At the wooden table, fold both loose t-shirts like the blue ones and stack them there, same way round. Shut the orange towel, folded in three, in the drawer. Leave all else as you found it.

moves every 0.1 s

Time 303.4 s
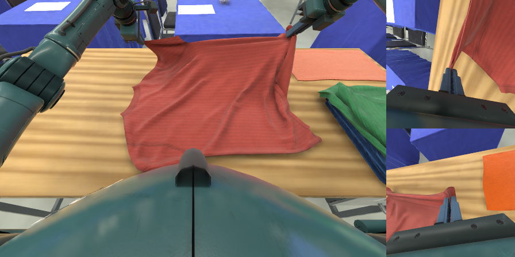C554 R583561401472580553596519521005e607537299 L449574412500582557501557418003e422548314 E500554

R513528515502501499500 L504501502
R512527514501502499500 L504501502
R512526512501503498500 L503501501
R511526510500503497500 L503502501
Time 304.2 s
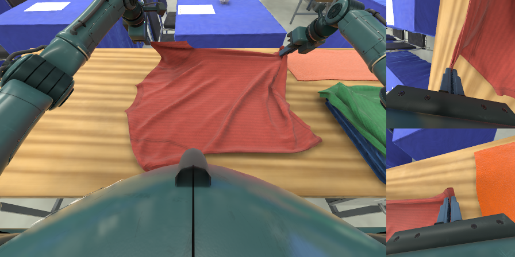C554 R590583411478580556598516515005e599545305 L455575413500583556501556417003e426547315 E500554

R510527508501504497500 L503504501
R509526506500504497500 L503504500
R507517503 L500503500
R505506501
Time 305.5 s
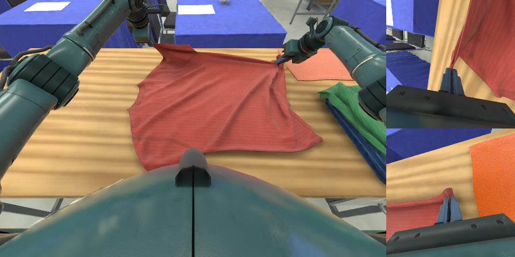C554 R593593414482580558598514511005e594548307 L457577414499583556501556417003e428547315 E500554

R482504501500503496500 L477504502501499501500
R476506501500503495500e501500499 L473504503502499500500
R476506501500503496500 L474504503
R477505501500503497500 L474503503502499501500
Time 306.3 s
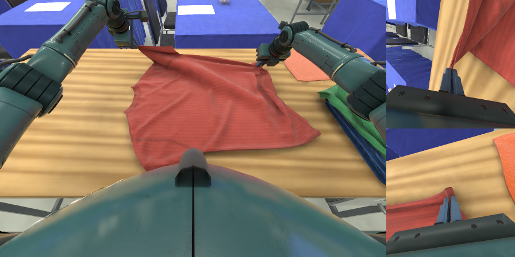C554 R571597415493581559600505504005e590550309 L439580416499580559500559420003e419550312 E500554

R476505502500503496500 L474504503
R475505502500503496500 L474504503502499501500
R477504501500503496500 L476503503
R487502501 L484502502
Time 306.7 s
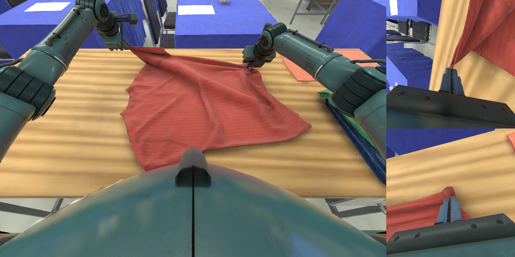C554 R561599416499581559600501501005e583550311 L430582417499579561500561421003e415551311 E500554

R496501500
hold
hold
L497500500500500500500
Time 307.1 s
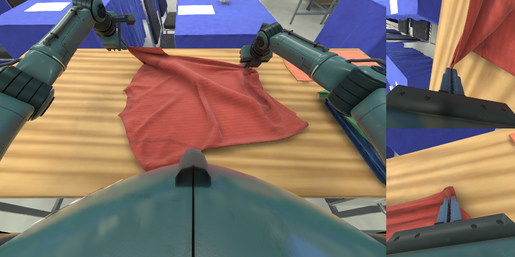C554 R559599416500581559600500500005e582550312 L428582418499579561501561421003e415551311 E500554

hold
hold
hold
R501502500499500499510
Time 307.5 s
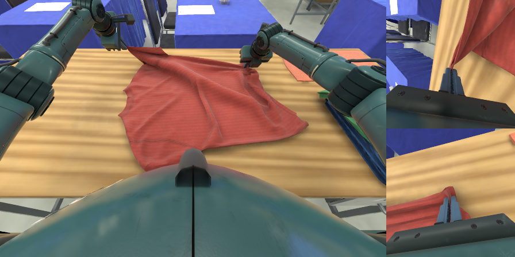C554 R559599416500581559600500500005e582550312 L428582418499579561500561421003e415551311 E500554

R501502499499500499509
R500502499
R498501499500500499506
R498501499
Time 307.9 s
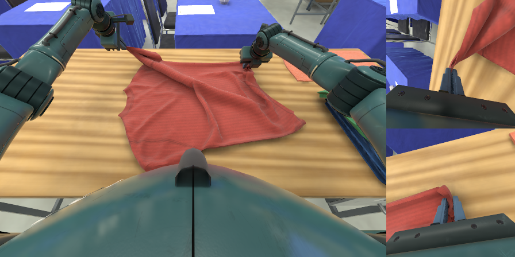C554 R559599416500581559600499500014e582550312 L427582418499579561500561421003e415551311 E500554

R498501500500500500508
R499501500
R498501499
hold
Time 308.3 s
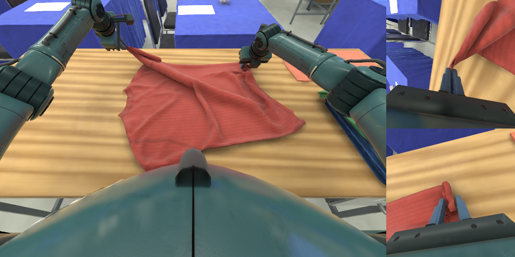C554 R558599416501581559600499500027e582550312 L427582418499579561500561421003e415551311 E500554

hold
hold
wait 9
R509502500
R518502500
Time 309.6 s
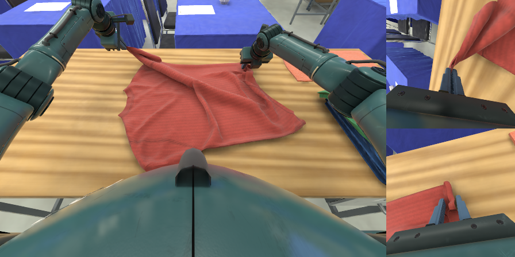C554 R559600416500581559600499500027e583551312 L427582418499579561501561421003e415551311 E500554

R523502499499500500497
R524503499
R525503500500500501500e511498496
R526503500 Le497497499
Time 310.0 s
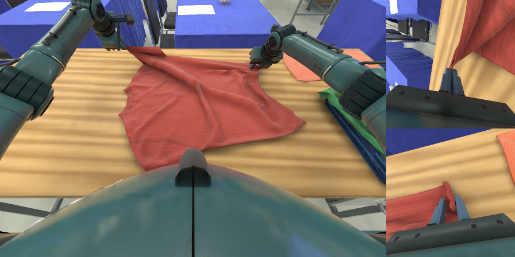C554 R570599416499581559600501501024e587550310 L428582418499579561500561421003e415551311 E500554

R528502499
R527502499
R527502499499500499503
R523502499
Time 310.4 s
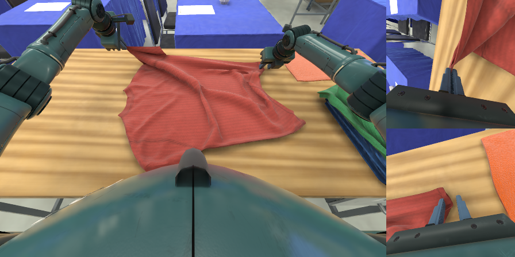C554 R581600415499581558600500501027e591550308 L427582418499579561500561421003e414550311 E500554

R519501499 L500500500501500500500
R514499498 L501500501
R511495497 L503502502502500500500
R508489496 L507503503503500500500
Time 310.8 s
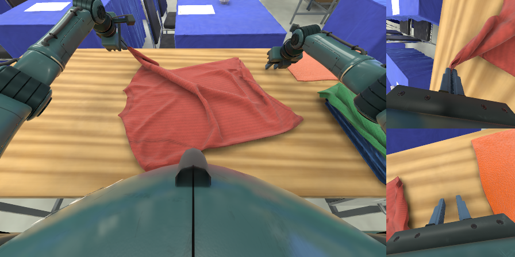C554 R586598414500581558600500501027e593550307 L428583418499578563500563422003e414550311 E500554

R506484493 L510505504
R505481491500500500503 L514506505502500500500
R505479490 L517507506503500500500
R504476489 L518508506
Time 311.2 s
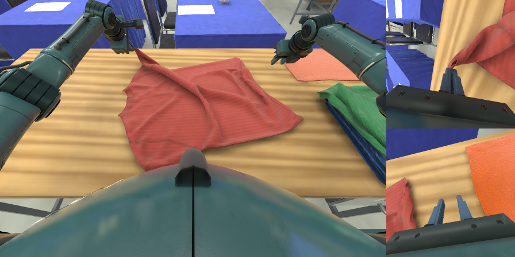C554 R589590410500581558600500501030e600547304 L435585420499576565500565424003e417552311 E500554

R503473488 L519509507502500500500
R502474489 L519508507503500500500
R501484493 L512505504
hold
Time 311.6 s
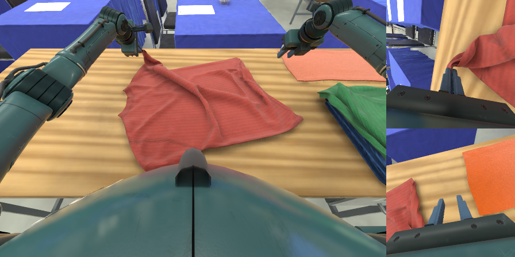C554 R590581406500581558600500501030e605544300 L441588423499574567500567426003e422553313 E500554

hold
L500500500
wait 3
R493497487497500500500e507494495 L514508507502500500500
R487494474493501500500 L528515513504500500500
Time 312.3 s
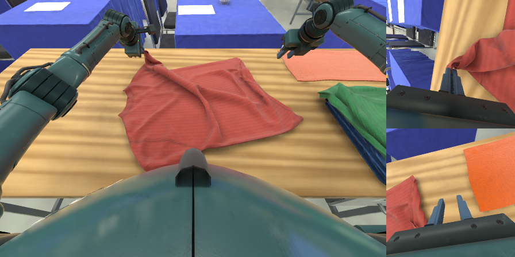C554 R588580404500582557600500501030e607543299 L443590424500573568500568427003e425553313 E500554

R485493470492501500500 L531516514505499500500
R483494471491500500500 L526513513505499500500
R480494472491500500500 L518511510504500500500
R479495474492500500500 L512508507503500500510
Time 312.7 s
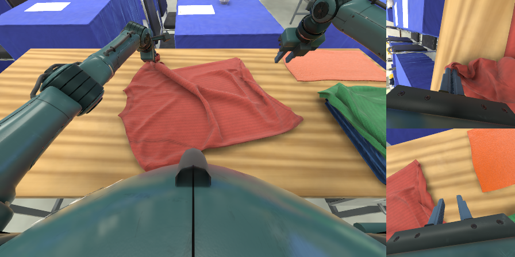C554 R581578391500589546600500500030e610540297 L454596429499569573501573431003e439552316 E500554

R478495476493500500500 L506505505503500500507
R477494478494500500500 L503503504501500500511
R475494479495500500500 L501504502500500500500
R474496480496500500497 L502502501500500500509
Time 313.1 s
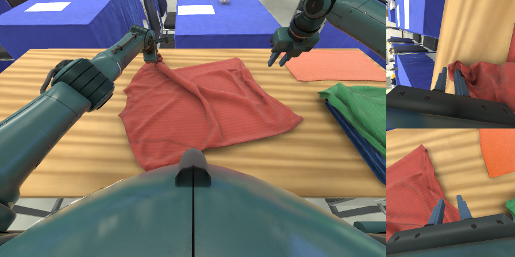C554 R571575381500592538600500500030e610539297 L456597430500567574500574433018e445550316 E500554

R473498480496500500497 L499502500499499499500
R473499479495500500500e497494504 L500499498498497497500
R474499478495500500500e495494505 L499496497497495496500
R474499479495500500500 L498492496495494495500e505488501
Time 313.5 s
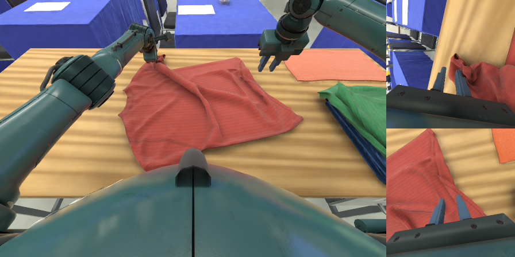C554 R557574371500595531600500500027e608537298 L456597430499570571508571430023e447548316 E500554

R474500479495500500500 L498488494495495494500e491496502
R475500480495500500500 L497486492495495495500e475504499
R474501479494500500500 L494486489495494495500e473507500
R474500479494500500500 L497484487495494495500e476503500
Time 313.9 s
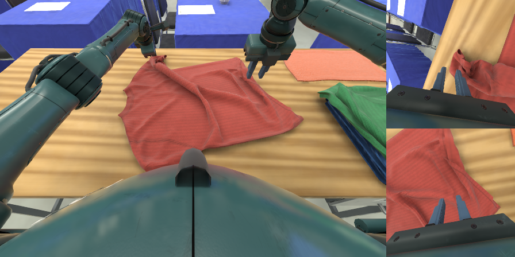C554 R546575361500597523600500500027e604537301 L455590426499575566520565426023e439548316 E500554

R475499479495500500500 L497483487495494494500e481500499
R475500479495500500500 L497485486494494494500
R476500480495500501500 L498488486494493494500
R478500481495500501500 L499489487495493494500
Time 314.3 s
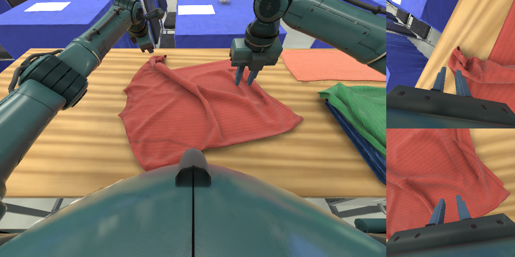C554 R535575352500599516600500500027e599537305 L453584420499580560533556424023e432548316 E500554

R480500481496500501500 L499492487496491493500
R480501483497500502500 L501494487496488493500
R481501483497500503500 L503495486496486492500
R482501483497500504497 L505494486496486492500
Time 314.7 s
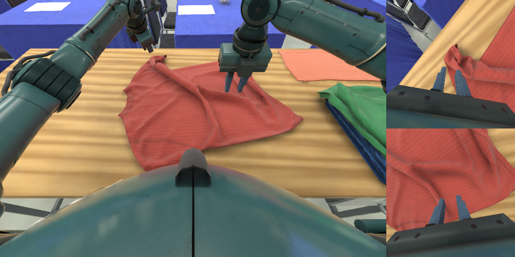C554 R527575344496599511600504500027e596538307 L454581414498584555553547430023e429549315 E500554

R482501483497500504500 L506495485496486492500
R482502483498500503500 L507495485496487492500
R483502484498499503500 L508495484496487492500
R484502484497499503500 L510496483496486492500
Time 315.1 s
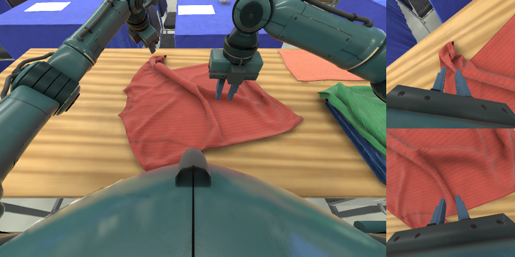C554 R520576338492599508600508501024e593539308 L457579408498586551570538439023e427551315 E500554

R485502484497500503500 L511497483496486493500
R485502485498500504500 L512496483496487493500
R485502486498500504500 L513497482496487492500
R486502486497500503500 L514498481496486492500
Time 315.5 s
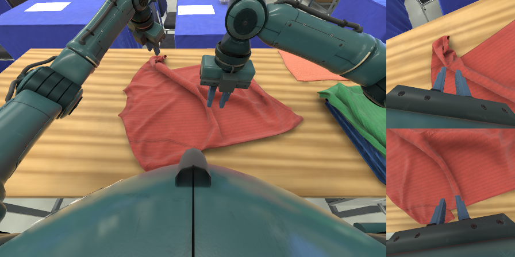C554 R512576330486599504599514500024e591541310 L463577399498589545586524456023e428553314 E500554

R488503486497500503500 L515499481495486492500
R489503487497499503500 L515499481496487492500
R493502492 L511499487497491495500
R497500497500500501500 L504500495
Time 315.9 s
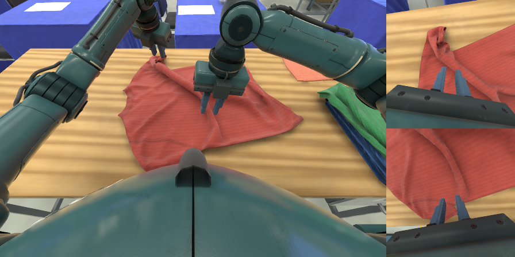C554 R508577326483599500599517500024e589543310 L468577393500592540594514470023e429556314 E500554

hold
hold
hold
B500502500
B500507500
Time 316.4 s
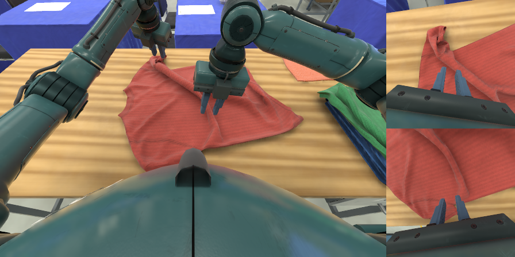C554 R508577326483598501598517500024e589543310 L468577393500592540594514469023e429556314 E500554

B500513500
B500518500
B500523500
B500527500
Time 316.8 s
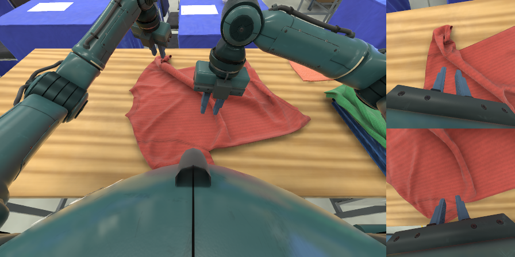C554 R508577326483598501598517500024e589543310 L468577393500592540594514469023e429556314 E500554

B500530501
B500533501
B500535500
B500535500
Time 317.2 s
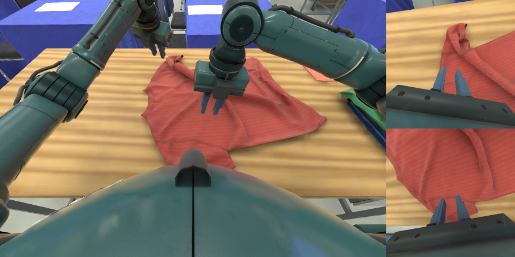C554 R509577326483598501598517500024e590543310 L468577393500592540594514469023e429556314 E500554

B500535500
B500535501
B500533501
B500530500
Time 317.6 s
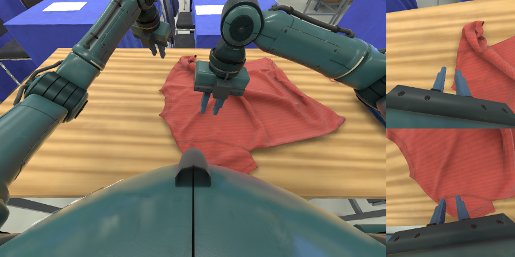C554 R509577326483599501599517500024e590543310 L468577393500592540594514469023e430556314 E500554

B500526500
B500522500
B500517500
B500512500
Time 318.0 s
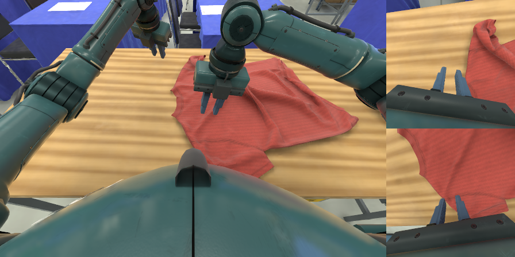C554 R509577326483599501599517500024e589543310 L468577393500592540594514469023e429556314 E500554

B500507500
hold
hold
hold
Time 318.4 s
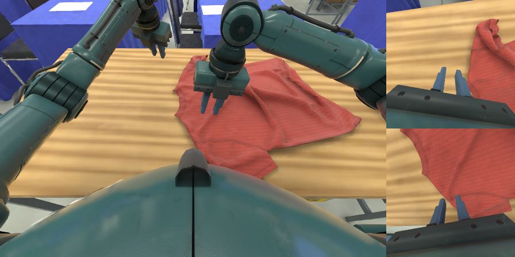C554 R509577326483599501599517500024e590543310 L468577393500592540594514469023e430556314 E500554

hold
hold
R500506499500500501496 L514506502500499499500
R499513498500500502493 L528513504501498499500
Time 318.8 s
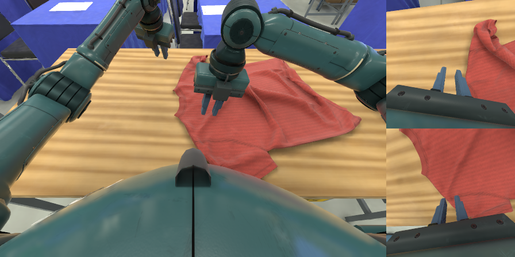C554 R509579325482598501598518500017e590544310 L473579393500592540595513470023e431556314 E500554

R499517498500500503500 L533517504501497499500
R499518498499500503496 L530518505501497498497
R499519497499500503500 L526520505501497498500
R499521497500500503500 L524522505501497499500
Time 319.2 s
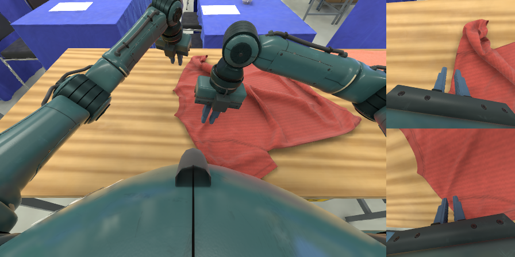C554 R508587324477597500597523500013e592549308 L485587395500591541596511475020e441557314 E500554

R499522497 L521524506501498499500
R499523497500500501500 L519526507501499499500
R499525496 L516528507
R499525496 L513528506
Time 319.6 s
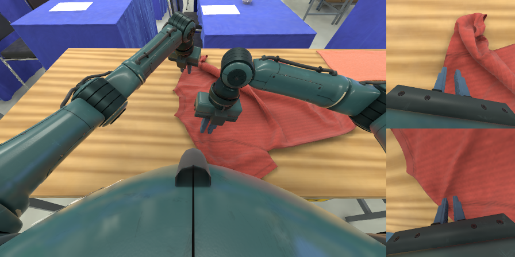C554 R507597323476597500597524500013e593555306 L492597398500591542597511476020e450559314 E500554

R499515498 L507518504
R500505499
R500500500500500500497
R500500500500500500509
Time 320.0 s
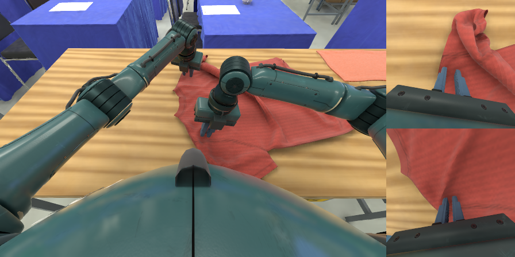C554 R507601323476597500597524500010e593557305 L494602399500591542596511476020e453559313 E500554

R500500500
L500500500
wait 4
L501500500
hold
hold
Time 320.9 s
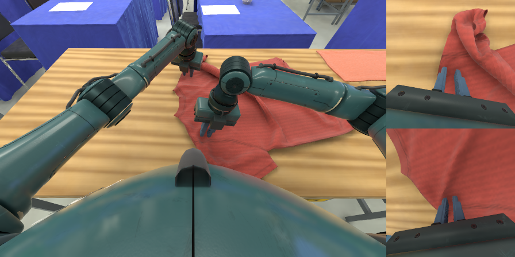C554 R507600323476597500597524500012e593557305 L494602399500591542596511476020e453559313 E500554

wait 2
R500501500 L500501501
R499502500
R499503500
R494503500 L496501501
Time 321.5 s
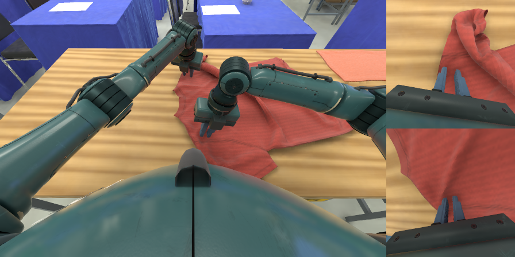C554 R507601323476597500597524500012e593557305 L494602399500591542596511476020e453559313 E500554

R485502500 L488502502
R478501501 L481502502
R476499501 L479501502
R476498501 L480501502
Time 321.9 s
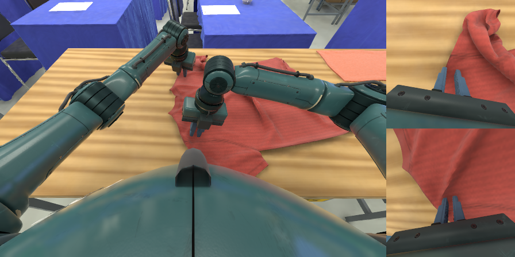C554 R498600323476597500597524500012e586558308 L486603400500591542597511476020e448561313 E500554

R476498501 L480501502
R476498501 L479500502
R476499501 L479501502
R476501501 L480501502
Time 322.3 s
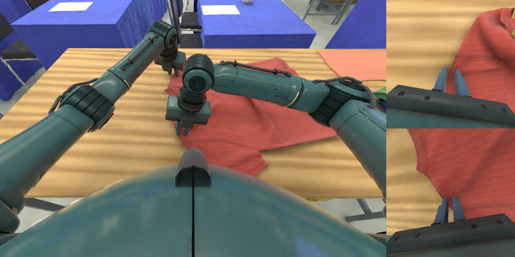C554 R487600323476597500597524500012e576558312 L477603401500591542596511476020e442563313 E500554

R476502501 L480501502
R476502501 L480501502
R476501501 L479501502
R476500501 L479501502
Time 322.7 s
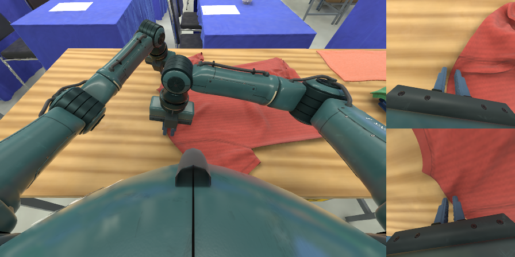C554 R477600323476597500597524500012e565558314 L468603402500591542597511476020e436564312 E500554

R476500501 L479501502
R476498501 L480502502
R476497501 L480502501
R476498501 L480501501
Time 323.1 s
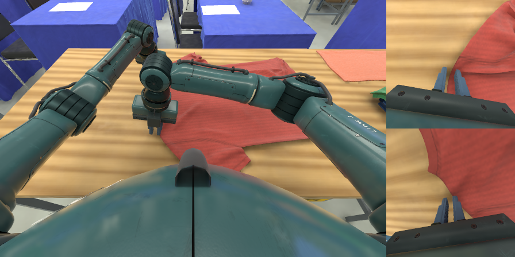C554 R466600324476597500597524500012e555558314 L460603402500591542597511476020e431564311 E500554

R476500501 L479502502
R476501501 L479502502
R476502501 L479501502
R476502501 L479501502
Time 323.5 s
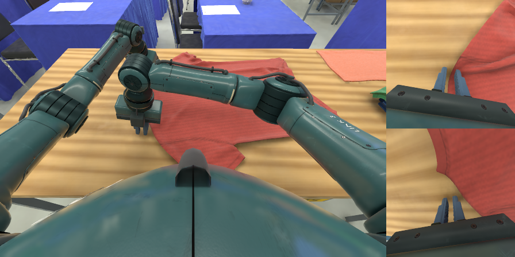C554 R456600324476597499597524500012e544557314 L451603403500591542597511476020e426564310 E500554

R476502501 L479501502
R476502501 L480501502
R476502501 L480501502
R481501501501500501500 L484501502
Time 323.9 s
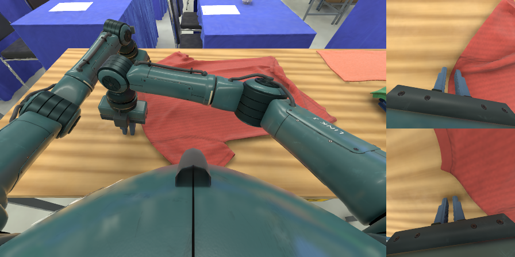C554 R445601324476597499597524500012e533556311 L442603404500591542597511476020e422564309 E500554

R491500501
L498501500
hold
R500501500
hold
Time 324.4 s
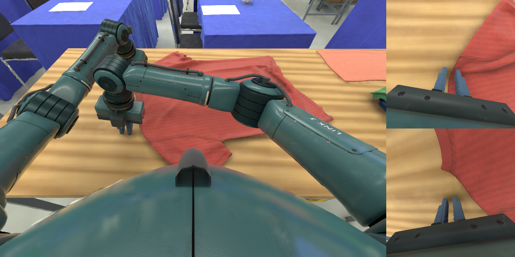C554 R444601324476597500597524500012e532556311 L441603404500591542597511476020e421564309 E500554

R505489501500500500506
R514469502
R523462503500502499507
R528472503499504499500
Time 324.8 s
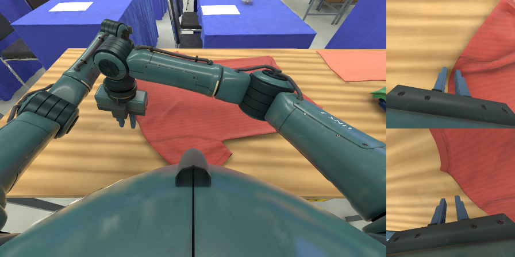C554 R448592325475597501597525500022e536552313 L441603404500591542597511476020e421564309 E500554

R532483504499506498500
R537488504500508497500
R540489504500509497504e534494506
R544490504500509498500e538496504
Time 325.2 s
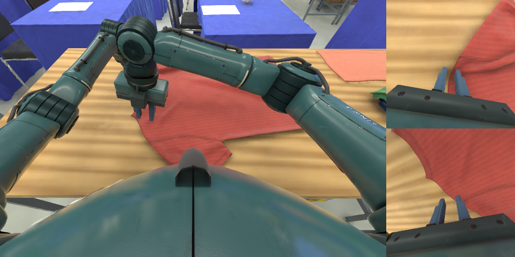C554 R466584327479598503597521488026e550550316 L441603404500591542597511476020e421564309 E500554

R548492504499509498500e540499501
R550493505499509497500
R552494505500509497505
R553495504500510497500
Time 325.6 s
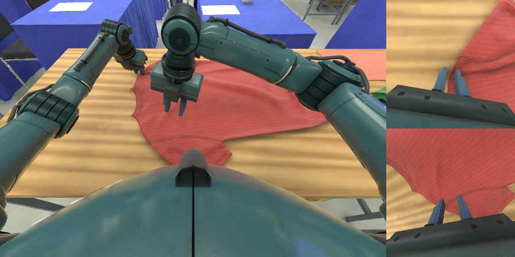C554 R487581329483598506595518475031e568550316 L441603404500591542597511476020e421564309 E500554

R554496504499510497500e545491491
R555497504499509497500e550485487
R555497504499509497504e546488484
R554497504499509497500
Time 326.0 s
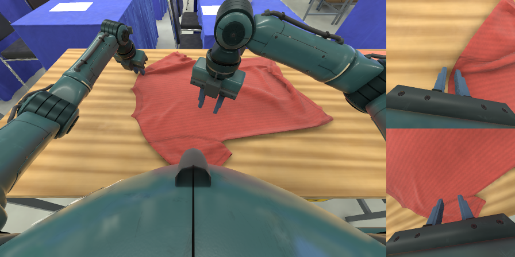C554 R512579331487599508591515461035e589546310 L441603404500591542597511476020e421564309 E500554

R552498504500509497500
R551499504500509497500
R550500504499509498500
R549501504498509499500
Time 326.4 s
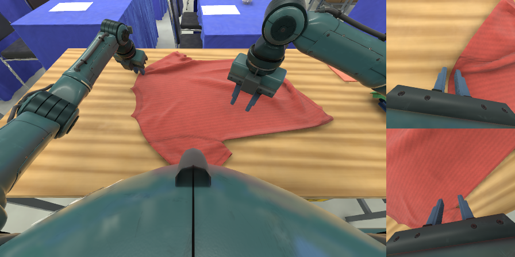C554 R534578333491599509585512449035e606545299 L441603404500591542597511476020e421564309 E500554

R548501504497509498503
R548501504498510498500
R548501503498510498504
R548501503498510499500
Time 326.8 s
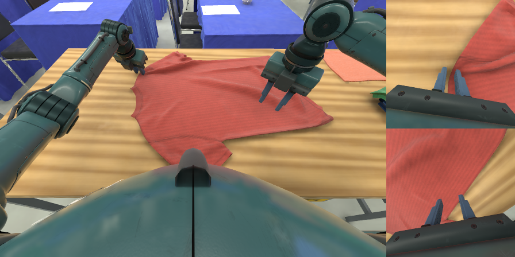C554 R556579334495600506577508437039e618544288 L441603404500591542597511476020e421564309 E500554

R548502504498510499500
R549503503498509498500
R548503503498509498500
R548503504498510499500
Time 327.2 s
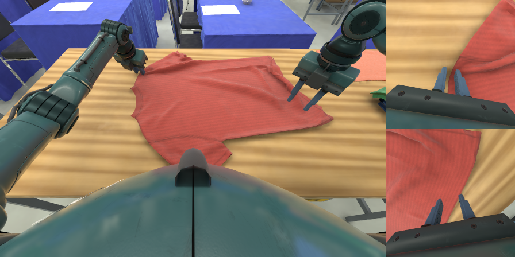C554 R577580336497600504567505426039e625543276 L441603404500591542597511476020e421564309 E500554

R548504504498510499503e510492481
R548505503498509498500
R548505504498509498500
R548507503498509498500
